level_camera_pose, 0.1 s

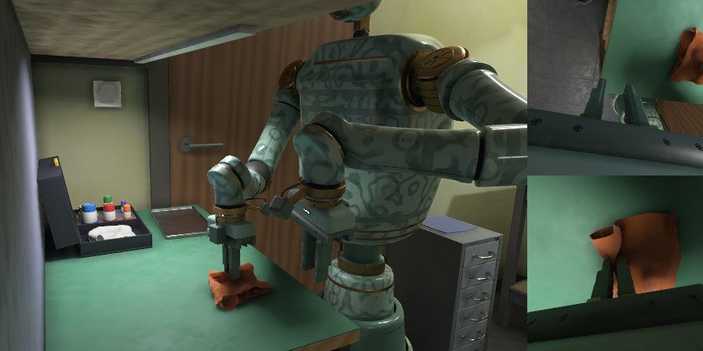R -59 379 820, 3 100 -3, 65 -4 -76, 7. L 90 272 616, 0 99 17, -48 -15 86, 26. Base. Camera 404, 1 19 98, 100 -3 0
R485595455503600497565496424007 L522568404500599517452485586026 B500500500

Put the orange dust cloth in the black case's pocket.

R486590454503600497564496424005
